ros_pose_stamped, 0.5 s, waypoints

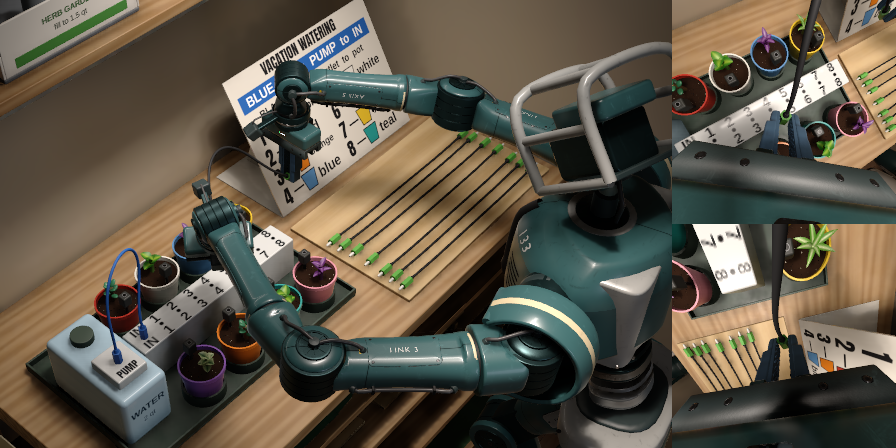R 631 -115 153, 2 4 -100, 97 -25 1, 14. L 616 158 175, 27 -39 -88, -82 -58 1, 14. Base. Camera -139 1213 1488, 33 -64 -69, -89 -46 1
right_pose: {position: {x: 0.6312, y: -0.1147, z: 0.1525}, orientation: {x: -0.789, y: -0.613, z: -0.021, w: 0.010}}
right_gripper: {position: 0.0135}
left_pose: {position: {x: 0.6165, y: 0.1581, z: 0.1748}, orientation: {x: 0.861, y: -0.445, z: 0.217, w: 0.117}}
left_gripper: {position: 0.0135}
base: {forward: 0.0000, left: 0.0000, turn_left: 0.000}

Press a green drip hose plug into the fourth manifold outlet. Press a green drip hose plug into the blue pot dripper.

right_pose: {position: {x: 0.6435, y: -0.0840, z: 0.1725}, orientation: {x: -0.819, y: -0.561, z: -0.103, w: 0.061}}
right_gripper: {position: 0.0000}
left_pose: {position: {x: 0.6401, y: 0.1642, z: 0.1666}, orientation: {x: 0.840, y: -0.391, z: 0.339, w: 0.164}}
left_gripper: {position: 0.0000}
base: {forward: -0.0001, left: -0.0001, turn_left: 0.000}
